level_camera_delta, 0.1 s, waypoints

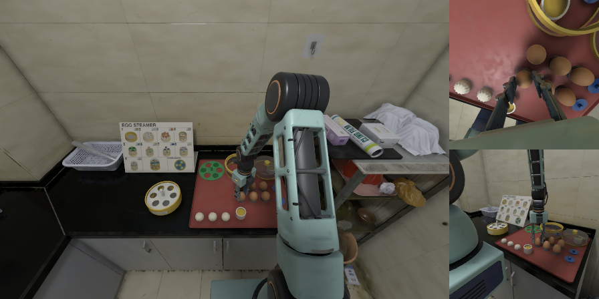R 86 715 478, 0 100 0, 77 0 64, 41. Base. Camera 763, 0 66 76, 100 0 0

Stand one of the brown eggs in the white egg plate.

R500480500500500500497 B500500500
